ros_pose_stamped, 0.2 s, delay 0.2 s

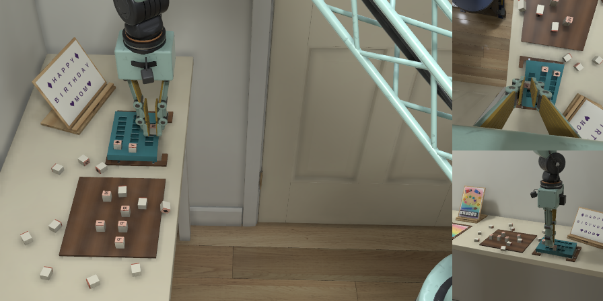R 590 -646 69, 0 -1 -100, 100 1 0, 17. Base. Camera 406 424 1035, 1 -71 -70, -100 -2 1
pose: {position: {x: 0.5898, y: -0.6458, z: 0.0689}, orientation: {x: 0.705, y: 0.709, z: -0.002, w: 0.005}}
gripper: {position: 0.0171}
base: {forward: 0.0000, left: 0.0000, turn_left: 0.000}

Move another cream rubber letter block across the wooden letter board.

pose: {position: {x: 0.5907, y: -0.6463, z: 0.0567}, orientation: {x: 0.705, y: 0.709, z: -0.001, w: 0.000}}
gripper: {position: 0.0091}
